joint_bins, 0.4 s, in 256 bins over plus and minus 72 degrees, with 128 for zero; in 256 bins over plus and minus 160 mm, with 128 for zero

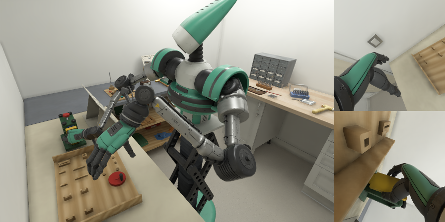R joints 54 43 -91 76 -7 -80 41, 546 -416 945, 3 -93 -36, 100 3 -2, 51, tips 15 14 124, 24 80 125, 6 80 125, -10 43 55, -22 42 50. L joints 52 45 -27 114 47 -101 36, 495 226 1234, 0 0 -100, -100 0 0, 96, tips 15 12 123, 21 -106 124, 4 -106 125, -13 -107 122, -28 -104 102. Torso joints 417. Base. Camera 601 651 1631, -49 -72 -48, -83 56 2

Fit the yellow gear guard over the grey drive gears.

127 127 128 127 128 127 128 98 128 128 128 128 128 128 128 128 128 128 128 128 128 128 128 128 128 128 128 128 128 128 255 128 128 128 128 128 128 128 128 128 128 128 128 128 128 128 128 128 128 128
